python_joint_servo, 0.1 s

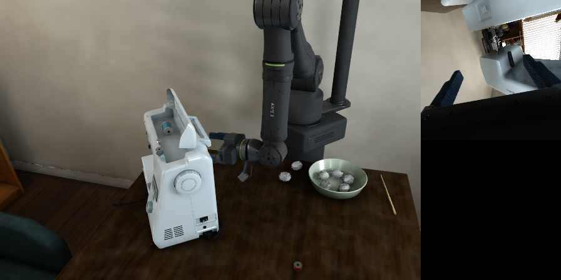R joints -37 53 120 -91 85 -7, 424 28 148, 62 -78 -9, 78 62 0, 110. Camera 758 861 726, -33 -78 -53, -90 44 -8
arm.servo_j([-0.651, 0.920, 2.102, -1.580, 1.482, -0.120])
arm.gripper.move(0.110)

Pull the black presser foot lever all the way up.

arm.servo_j([-0.629, 0.920, 2.102, -1.602, 1.478, -0.121])
arm.gripper.move(0.109)
